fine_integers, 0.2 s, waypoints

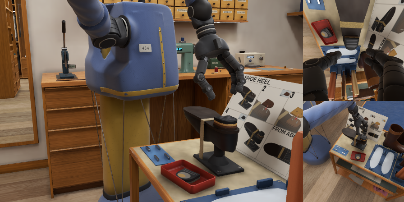R 758 -177 258, 39 4 -92, 25 96 15, 69, tips 0 -47 176, 15 45 178, -15 45 178. Camera 1324 -863 416, -79 57 -22, 59 81 0
75793,-17675,25758,3897,27214,1422,6874,0,-4651,17609,1517,4456,17788,-1517,4489,17805

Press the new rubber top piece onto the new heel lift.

74827,-17698,28053,3641,24887,1917,6905,0,-4688,17694,1517,4457,17793,-1517,4562,17808
